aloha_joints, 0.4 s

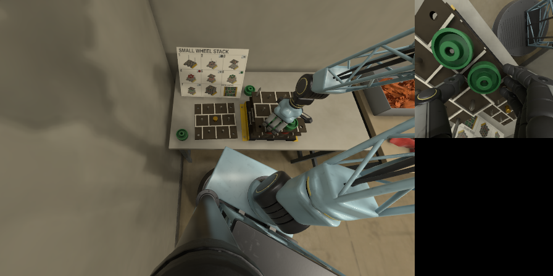R joints 22 15 32 142 -16 26 -138, 446 54 186, 0 1 -100, -95 32 1, 87, tips 0 -55 176, 30 48 178, 0 55 178, -30 49 178. Torso joints 564. Base. Camera -11 227 868, 29 15 -95, 45 -89 0
[0.392, 0.259, 0.565, 2.478, -0.284, 0.458, -2.405, 0.57, 0.000, -0.055, 0.176, 0.030, 0.048, 0.178, 0.000, 0.055, 0.178, -0.030, 0.049, 0.178, 0.564, 0.000, 0.000, 0.000]

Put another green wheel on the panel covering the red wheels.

[0.386, 0.148, 0.667, 2.483, -0.151, 0.544, -2.412, 0.68, 0.000, -0.064, 0.176, 0.030, 0.061, 0.178, 0.000, 0.063, 0.178, -0.030, 0.060, 0.178, 0.564, 0.000, 0.000, 0.000]
